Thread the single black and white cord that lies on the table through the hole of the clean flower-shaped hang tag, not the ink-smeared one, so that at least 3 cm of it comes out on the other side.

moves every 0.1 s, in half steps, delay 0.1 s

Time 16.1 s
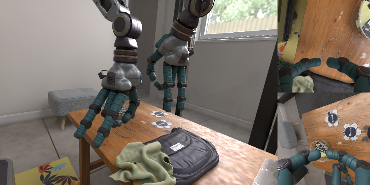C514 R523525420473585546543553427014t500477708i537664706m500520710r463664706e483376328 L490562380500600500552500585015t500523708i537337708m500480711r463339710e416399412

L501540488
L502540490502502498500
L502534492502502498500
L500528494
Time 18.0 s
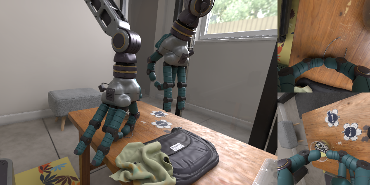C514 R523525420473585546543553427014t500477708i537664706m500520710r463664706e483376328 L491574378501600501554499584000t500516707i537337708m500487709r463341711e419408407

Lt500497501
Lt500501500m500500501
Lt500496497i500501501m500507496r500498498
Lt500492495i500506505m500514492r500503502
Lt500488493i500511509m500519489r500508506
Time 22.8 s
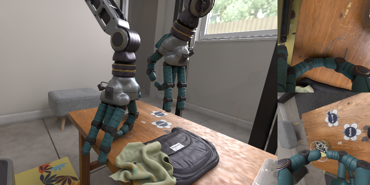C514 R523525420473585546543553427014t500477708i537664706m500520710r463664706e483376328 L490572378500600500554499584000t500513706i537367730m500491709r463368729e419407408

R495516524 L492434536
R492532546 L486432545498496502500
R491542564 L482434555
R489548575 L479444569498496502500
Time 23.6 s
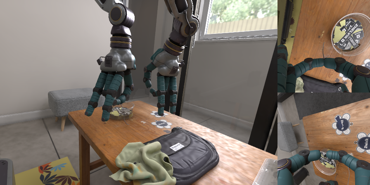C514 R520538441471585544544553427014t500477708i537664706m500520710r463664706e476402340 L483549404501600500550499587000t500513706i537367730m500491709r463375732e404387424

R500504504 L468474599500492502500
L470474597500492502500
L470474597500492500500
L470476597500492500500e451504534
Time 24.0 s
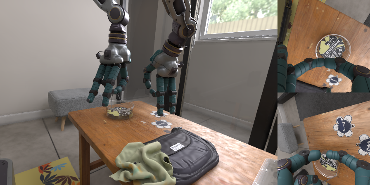C514 R520539443472585545544553427014t500477708i537664706m500520710r463664706e476404340 L477543426501600500544500590000t500513706i537367730m500491709r463375732e393384433

R498500500 L470476597500492500500
R498500500 L470476595500492500500
L472476595502492500500
L472480591502492500500
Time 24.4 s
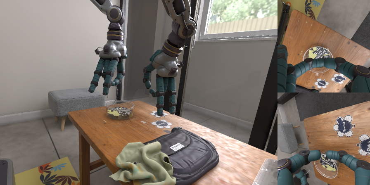C514 R520539443473585546543553427014t500477708i537664706m500520710r463664706e476403340 L471537447501600499539500592000t500513706i537367730m500491709r463375732e382384440

L472488583502494502500
L479502565502494500500
L486512545
L493520522
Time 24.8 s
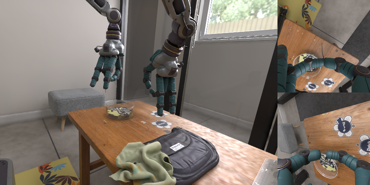C514 R520539443473585546544553427014t500477708i537664706m500520710r463664706e476403340 L466536464501600499535501594000t500513706i537367730m500491709r463375732e376385443

L498518508
L500510500
hold
hold
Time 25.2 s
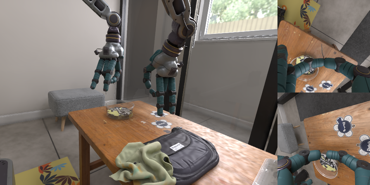C514 R520539443473585546544553427014t500477708i537664706m500520710r463664706e476403340 L465539466501600500535500594000t500513706i537367730m500491709r463375732e376388444

hold
hold
R502500496
L498500496
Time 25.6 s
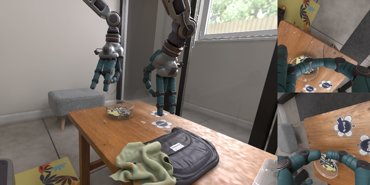C514 R520539443473585546544553427014t500477708i537664706m500520710r463664706e476403340 L465538466501600500535500594000t500513706i537367730m500491709r463375732e376387444

R500500496
hold
hold
hold
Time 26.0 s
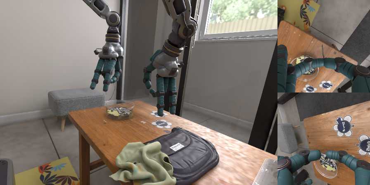C514 R520539443473585546544553427014t500477708i537664706m500520710r463664706e476403340 L465538466501600500535500594000t500513706i537367730m500491709r463375732e376387444

hold
hold
hold
hold
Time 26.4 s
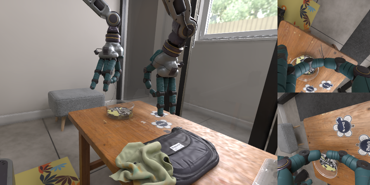C514 R520539443473585546544553427014t500477708i537664706m500520710r463664706e476403340 L465538466501600500535500594000t500513706i537367730m500491709r463375732e376387444

hold
hold
hold
R500514498
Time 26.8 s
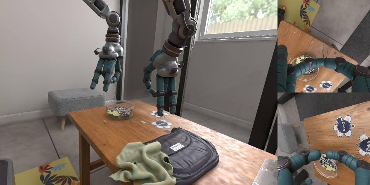C514 R520539443473585546544553427014t500477708i537664706m500520710r463664706e476403340 L465538466501600500535500594000t500513706i537367730m500491709r463375732e376387444

R500528496
R498548494 L500502500
R500558496
R498554496 L500500498
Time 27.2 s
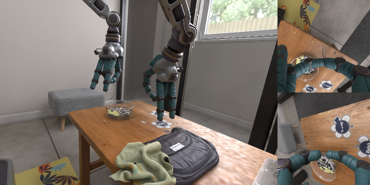C514 R520546442472585545544553427014t500477708i537664706m500520710r463664706e476410340 L465539466501600500535500594000t500513706i537367730m500491709r463375732e376387444

R500542496
R500526498
R500518498
R498518496
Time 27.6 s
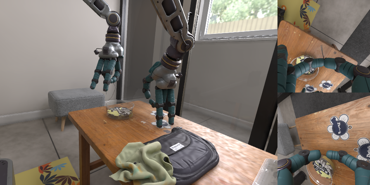C514 R521553442473586544544552426014t500477708i537664706m500520710r463664706e474420339 L465538466501600500535499594000t500513706i537367730m500491709r463375732e376387444

hold
hold
hold
R492510490506496506500
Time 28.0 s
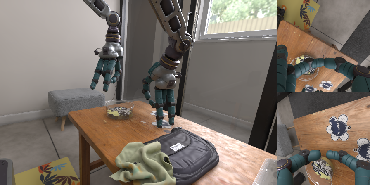C514 R521554442475587543544550425014t500477708i537664707m500520710r463664706e473420341 L465538466501600500535500594000t500513706i537367730m500491709r463375732e376387444

R483510485506490506500
R471510475508484506500
R461508468508478506500
R450510458506474508500
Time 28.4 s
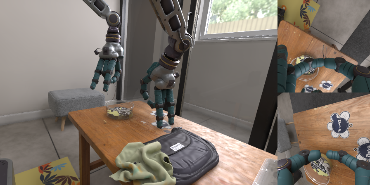C514 R517554440472587541551550430014t500477708i537664706m500520710r463663707e474418341 L465538466501600500535500594000t500513706i537367730m500491709r463375732e376387444

R444510450504470510500
R444508444504468510500
R445508440504466510500
R449508438503466512500
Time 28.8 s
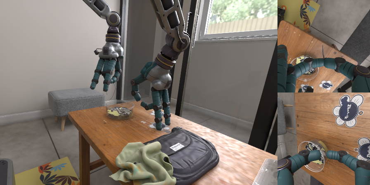C514 R507554430464587533567549445014t500477708i537665706m500520710r463665706e475410340 L465539466501600500535500594000t500513706i537367730m500491709r463375732e376387444

R453508436501468512500i500499501r500499501
R457508434501468512500
R461508432501468512500
R469506437501472512500i500498502
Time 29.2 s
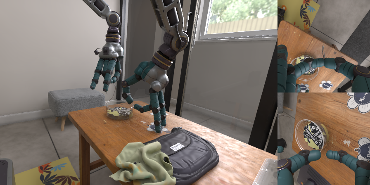C514 R499554418457587524578549462014t500477708i537665705m500520710r463665705e476405340 L465538466501600500535500594000t500513706i537367730m500491709r463375732e376387444

R476506447501478512500r500498502
R482508461499486512500
R487508473498492510500i500498502
R489508482498496510500r500498503
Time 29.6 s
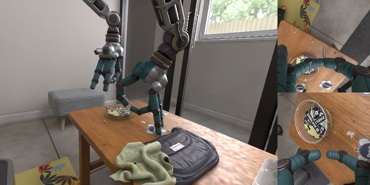C514 R494554408453587515584549477014t500477708i537665706m500520710r463665706e477402339 L465538466501600500535500594000t500513706i537367730m500491709r463375732e376387444

Ri500497503
Rr500498502
Ri500498502r500494506
Ri500497503
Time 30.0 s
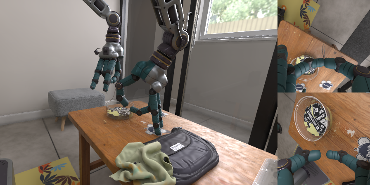C514 R494554406453587513584549478014t500477708i537664707m500520710r463662708e477402339 L465538466501600500535500594000t500513706i537367730m500491709r463375732e376387444

Rr500497502
Rr500501499
hold
R486508493i500498502r500501499e504536496
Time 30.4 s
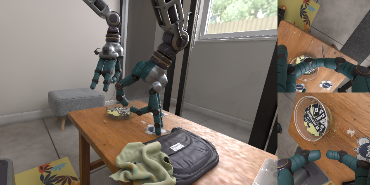C514 R494554406453587513584549478014t500477708i537664707m500520710r463663707e477402339 L465538466501600500535500594000t500513706i537367730m500491709r463375732e376387444

R482508489501500512500i500498502r500501499 Le498510502
R467508483500496510500
R455508480500494510500r500499501
R443506476501492512500r500498502
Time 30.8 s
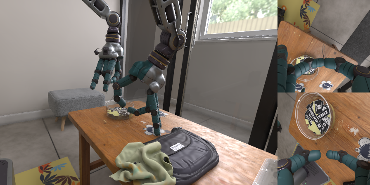C514 R490554405453587512585549481014t500477708i537666705m500520710r463666705e476400340 L465539466501600500535500594000t500513706i537367730m500491709r463375732e375388444

R439504473501490512500r500497503
R435504471499488512500i500496502
R435506471499488512500
R435506471499488512500i500497501r500497502
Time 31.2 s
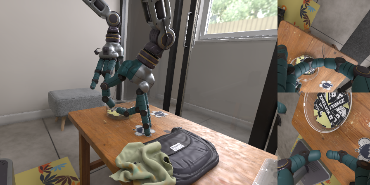C514 R479554399452587508586549488014t500477708i537665706m500520710r463666705e475392342 L465538466501600500535500594000t500513706i537367730m500491709r463375732e375388444

R435504471499488512500i500496503r500498502
R435504473498488510500i500495504r500496503
R437506473498488510500r500495505
R439504471498488510500i500495505r500494505
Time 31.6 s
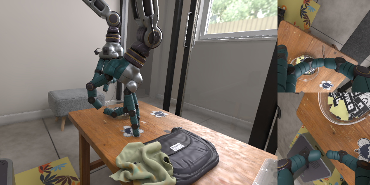C514 R466554394451587503587549496014t500477708i537664706m500520710r463666705e472386343 L465538466501600500535500594000t500513706i537367730m500491709r463375732e375388444

R437504471499486512500
R439504471499486512500i500498502
R439504471498488510500i500496504r500496504
R439504471498488510500
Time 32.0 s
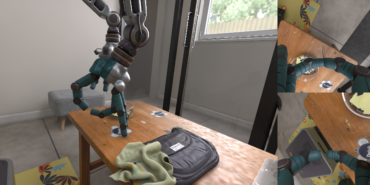C514 R454554388451587499587549504014t500477708i537663707m500520710r463664706e470381345 L465538466501600500535500594000t500513706i537367730m500491709r463375732e375388444

R439504471496486510500i500496504
R439504471496486510500i500497503r500497502
R439506471496488510500i500498502r500494504
R441504470496488510500i500499501r500496503
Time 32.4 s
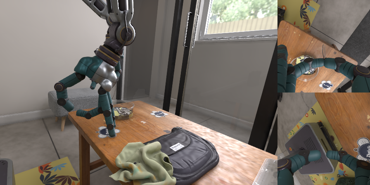C514 R442554383451587494586549512014t500477708i537663707m500520710r463663707e466377348 L465538466501600500535500594000t500513706i537367730m500491709r463375732e375388444

R443504470498486510500r500497502e489510513
R447504472498488510500r500496503
R453504476496490510500i500498502r500497503
R463504482496492510500r500499502
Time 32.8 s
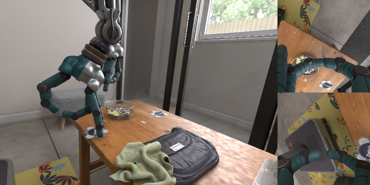C514 R433554378452587490585549519014t500477708i537664706m500520710r463662708e462374351 L465538466501600500535500594000t500513706i537367730m500491709r463375732e375388444

R475504487496494510500
R486504491
Ri500496504r500499501
Rr500496503
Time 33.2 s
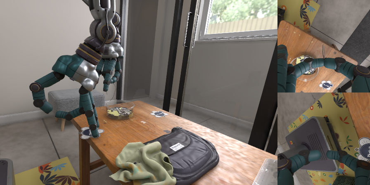C514 R428554376452587488584550522014t500477708i537666705m500520710r463665706e460374352 L465538466501600500535500594000t500513706i537367730m500491709r463375732e375388444

hold
Rr500496503
Ri500495504r500498502
Ri500495504
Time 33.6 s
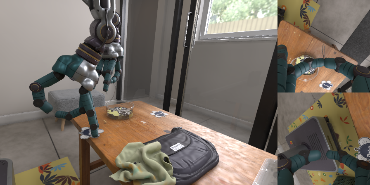C514 R428554376452587488584550522014t500477708i537665706m500520710r463663707e460374352 L465538466501600500535500594000t500513706i537367730m500491709r463375732e375388444

Ri500496503
Rr500498501
hold
hold
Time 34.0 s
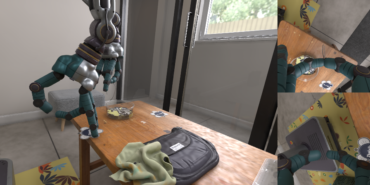C514 R428554376452587488584550522014t500477708i537664706m500520710r463664707e460374352 L465538466501600500535500594000t500513706i537367730m500491709r463375732e375388444

R498504494i500497503r500497502
R500502496r500498502
R506498498r500499501
R510492500 L500500496
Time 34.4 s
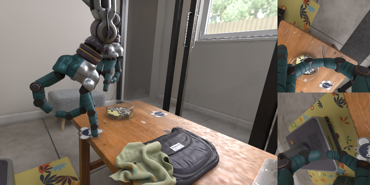C514 R428553376451586487584550522014t500477708i537663707m500520710r463663707e460374352 L465538466501600500535500594000t500513706i537367730m500491709r463375732e375388444

R512480499i500499501r500499501 L501502488500496500500
R516466497r500501500 L505502476500492500500
R519452487i500502498r500502499 L510504458500486502500
R525448473i500502498 L515504439502480502500
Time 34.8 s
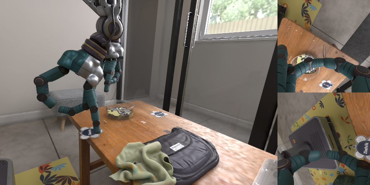C514 R431548375449585487582553522014t500477708i537662709m500520710r463664707e462372350 L466539462501600500531500595000t500513706i537367730m500491709r463375732e376387443

R536450452i500502498 L521506421502476500500
R545454436 L524506409500472500500
R555460422 L524506407500470502500e543488472
R560466413 L526506407500472502500
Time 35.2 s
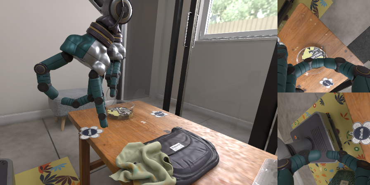C514 R439538367449585487582552522014t500477708i537664707m500520710r463664707e466360342 L470540448501600500513499599000t500513706i537367730m500491709r463375732e383383439

R562468409 L524508405500472500500
R564466409 L524508405498472500500
R564466411 L522508407498472502500
R560468413 L522508407498472500500
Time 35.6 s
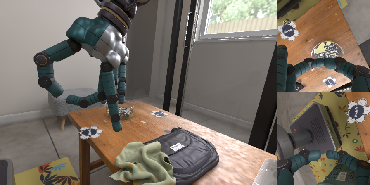C514 R454529345449585488582552522014t500477708i537664707m500520710r463664707e474352328 L476542424500600501487499599000t500513706i537367730m500491709r463375732e394379431

R553472422 L516510413498474500500e541498466
R545478434 L507514422500478500500e535502470
R532484455 L493520434500486500500
R519492471 L480526445498492500500
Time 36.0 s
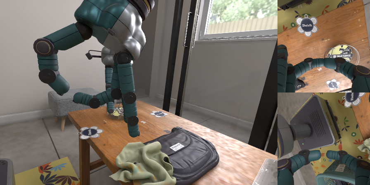C514 R466523329449585488582553522014t500477708i537664707m500520710r463664707e479346316 L479545406500600501468499595000t500513706i537367730m500491709r463375732e403377423

R507496488 L470526457
L462528466
L461524466
R498502500 L461516468
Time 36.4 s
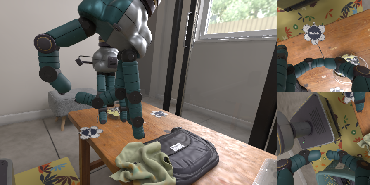C514 R467522327448585487582553522014t500477708i537664707m500520710r463664707e480345314 L472551397500600501465499594000t500513706i537367730m500491709r463375732e407376419

L461508468
L461504470
L465502469
L467502473
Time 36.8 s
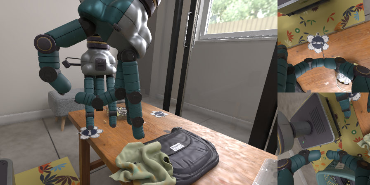C514 R467522327448585486582553522014t500477708i537664707m500520710r463664707e479345315 L465552391500600500466500594000t500513706i537367730m500491709r463375732e409373416

L471500475e500494498
L473500479
L479502485
L486502489
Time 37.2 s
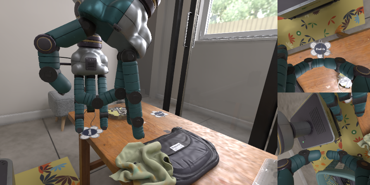C514 R467522327448585486582553522014t500477708i537664707m500520710r463664707e479345315 L458552385500600500466500594000t500513706i537367730m500491709r463375732e410370414

L490502490
hold
hold
hold
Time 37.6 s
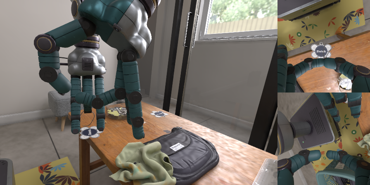C514 R467522327449585486582553522014t500477708i537664707m500520710r463664707e479345315 L456552384500600500466500594000t500513706i537367730m500491709r463375732e410369413

hold
hold
R496502500 L496502500
hold
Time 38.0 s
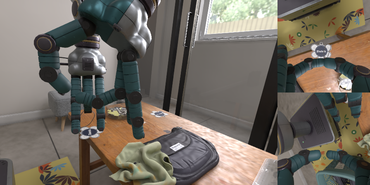C514 R467522327449585486582553522014t500477708i537664707m500520710r463664707e479345315 L456552384500600500466500594000t500513706i537367730m500491709r463375732e410369413

hold
hold
hold
hold
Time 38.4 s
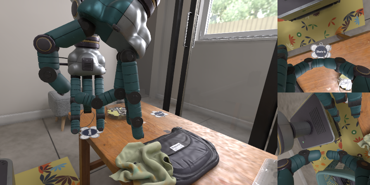C514 R467522327449585486582553522014t500477708i537664707m500520710r463664707e479345315 L456552384500600500466500594000t500513706i537367730m500491709r463375732e410369413

hold
hold
hold
hold
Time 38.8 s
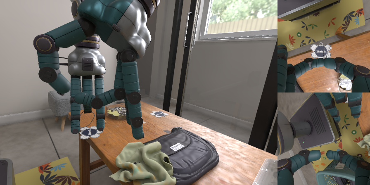C514 R467522327449585486582553522014t500477708i537664707m500520710r463664707e479345315 L456552384500600500466500594000t500513706i537367730m500491709r463375732e410369413

hold
hold
hold
hold
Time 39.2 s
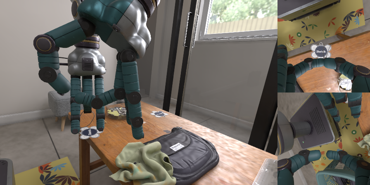C514 R467522327449585486582553522014t500477708i537664707m500520710r463664707e479345315 L456552384500600500466500594000t500513706i537367730m500491709r463375732e410369413

hold
hold
hold
hold
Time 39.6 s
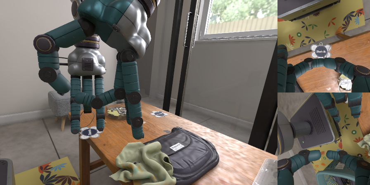C514 R467522327449585486582553522014t500477708i537664707m500520710r463664707e479345315 L456552384500600500466500594000t500513706i537367730m500491709r463375732e410369413

hold
hold
hold
hold
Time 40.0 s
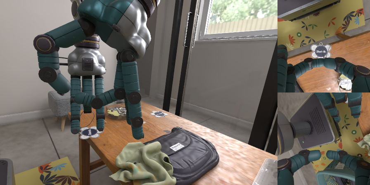C514 R467522327449585486582553522014t500477708i537664707m500520710r463664707e479345315 L456552384500600500466500594000t500513706i537367730m500491709r463375732e410369413

hold
hold
hold
L500500498500502500500
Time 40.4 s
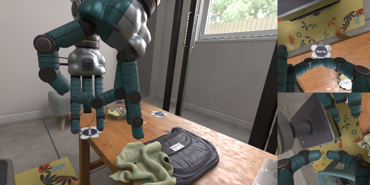C514 R467522327449585486582553522014t500477708i537664707m500520710r463664707e479345315 L456552384500600500466500594000t500513706i537367730m500491709r463375732e410369413

L500500498500504500500
L500502496500508500500
L500502496500512500500
L500502494500518500500
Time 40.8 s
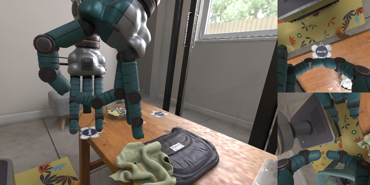C514 R467522327449585486582553522014t500477708i537664707m500520710r463664707e479345315 L456552383499600500470500596000t500513706i537367730m500491709r463375732e410369413

L500502492500522500500
L500504492500524500500
L500502490500528498500
L499502488500532498500
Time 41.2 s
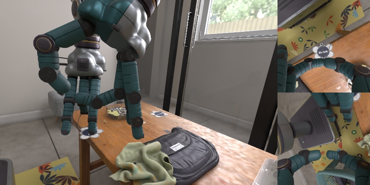C514 R467522327449585486582553522014t500477708i537664707m500520710r463664707e479345315 L456553382499600500488500599000t500513706i537367730m500491709r463375732e411370414

L499502488500534500500
L500504490500534500500
L500502490500530500500
L500502490500524500500
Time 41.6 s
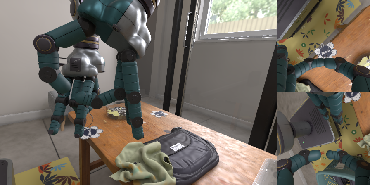C514 R467522327449585486582553522014t500477708i537664707m500520710r463664707e479345315 L456553379499600500514500599000t500513706i537367730m500491709r463375732e411371413

L500502490500520500500
L498502492500518498500
L498502494500514498500
L498502498500510500500e494506508
